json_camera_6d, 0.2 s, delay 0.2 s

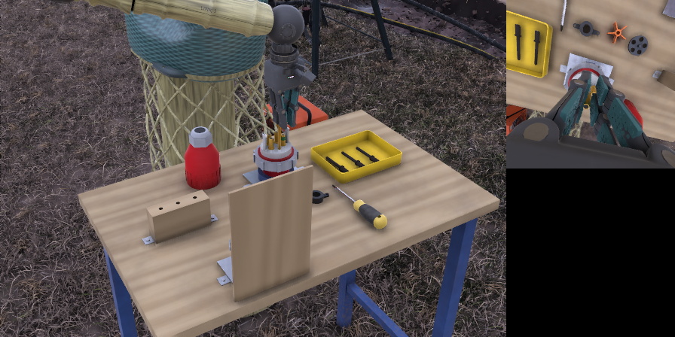R 74 -122 1492, 3 83 55, -88 28 -39, 11. Base. Camera 913, -2 -84 -54
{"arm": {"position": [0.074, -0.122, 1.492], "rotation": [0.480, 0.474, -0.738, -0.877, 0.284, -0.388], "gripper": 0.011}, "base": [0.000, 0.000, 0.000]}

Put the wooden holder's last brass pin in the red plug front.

{"arm": {"position": [0.075, -0.111, 1.499], "rotation": [0.480, 0.474, -0.738, -0.877, 0.284, -0.388], "gripper": 0.007}, "base": [0.000, 0.000, 0.000]}
